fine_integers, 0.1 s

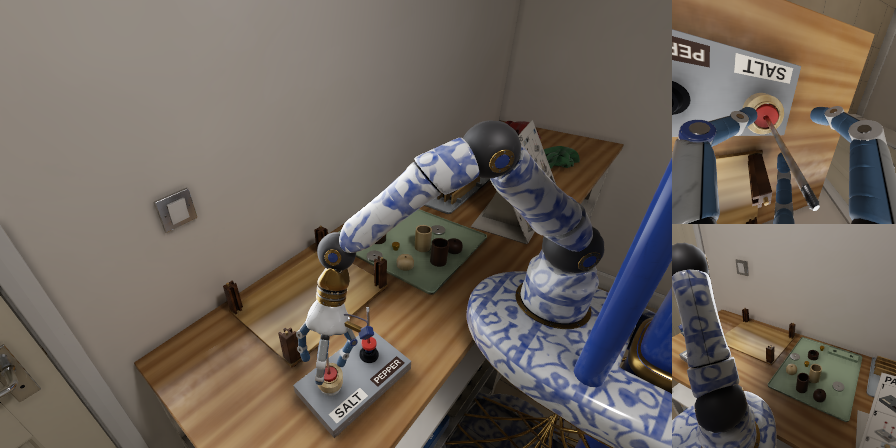R 350 479 119, -9 35 -93, 39 87 29, 69, tips 0 -43 147, 37 21 147, -37 21 147. Base. Camera -47 794 812, 59 -58 -56, -72 -69 -6
34962,47943,11878,-5624,-28893,-4969,6907,0,-4266,14664,3678,2118,14664,-3682,2125,14676,0,0,0

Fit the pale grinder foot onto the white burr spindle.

35014,48087,11965,-3332,-29156,-5506,6944,0,-4277,14664,3620,2063,14661,-3702,2133,14677,8,3,0
